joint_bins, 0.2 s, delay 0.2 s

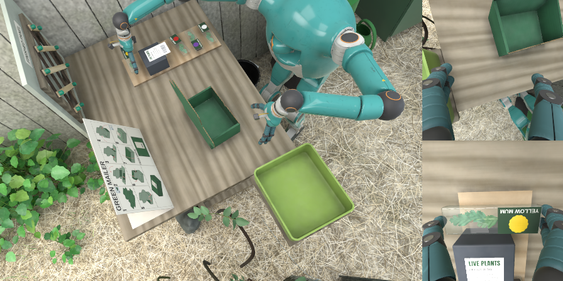R joints 117 71 -113 38 -58 73 -87, 645 -549 94, 19 -5 -98, -28 -96 0, 126, tips 0 -84 139, 12 82 141, -12 82 142. L joints 119 84 -78 110 -68 69 -66, 511 175 184, 22 -36 -91, -52 -83 21, 126, tips 0 76 145, 12 -74 146, -12 -74 146. Torso joints 413. Base. Camera 921 495 1254, -20 -35 -92, -71 69 -11

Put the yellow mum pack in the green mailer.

156 137 113 171 125 124 156 255 128 128 128 128 128 128 128 128 128 129 128 128 128 128 129 128 255 128 128 128 128 128 128 128 128 128 127 128 128 128
